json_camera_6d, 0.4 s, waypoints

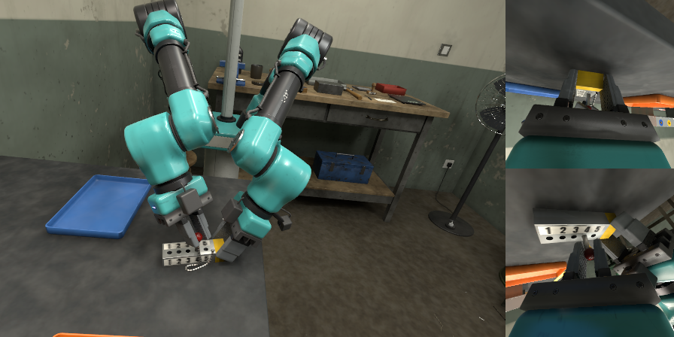R -105 126 538, 34 91 23, 72 -41 56, 16. L -56 154 575, -60 77 23, 27 46 -84, 40. Camera 424, 13 -89 -45
{"right": {"position": [-0.105, 0.126, 0.538], "rotation": [-0.607, 0.030, 0.794, 0.717, -0.409, 0.564], "gripper": 0.016}, "left": {"position": [-0.056, 0.154, 0.575], "rotation": [0.756, 0.443, 0.482, 0.266, 0.465, -0.845], "gripper": 0.040}}

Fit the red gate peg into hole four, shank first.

{"right": {"position": [-0.105, 0.126, 0.538], "rotation": [-0.601, 0.036, 0.798, 0.723, -0.402, 0.562], "gripper": 0.032}, "left": {"position": [-0.056, 0.154, 0.575], "rotation": [0.758, 0.435, 0.486, 0.275, 0.464, -0.842], "gripper": 0.056}}
